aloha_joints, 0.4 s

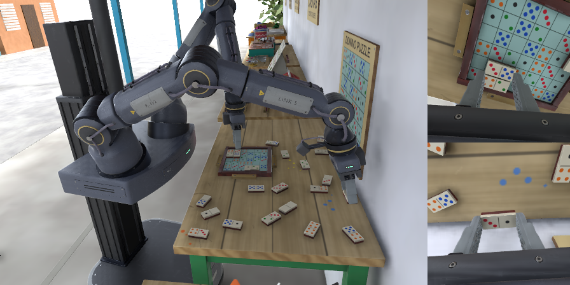R joints -10 69 -3 44 -18 58 1, 706 -102 60, 22 6 -97, -25 97 0, 46. L joints 10 32 28 128 -53 44 -92, 339 136 58, -1 -1 -100, 44 -90 0, 37. Torso joints 396. Base. Camera 660 -826 518, -36 84 -41, 93 36 -8
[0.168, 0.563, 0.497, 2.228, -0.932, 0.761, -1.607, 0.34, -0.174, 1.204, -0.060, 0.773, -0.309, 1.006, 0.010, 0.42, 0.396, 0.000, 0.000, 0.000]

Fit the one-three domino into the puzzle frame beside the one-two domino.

[0.151, 0.608, 0.375, 2.023, -0.801, 0.792, -1.257, 0.34, -0.190, 1.100, -0.021, 0.998, -0.334, 0.910, -0.104, 0.33, 0.396, 0.000, 0.000, 0.000]
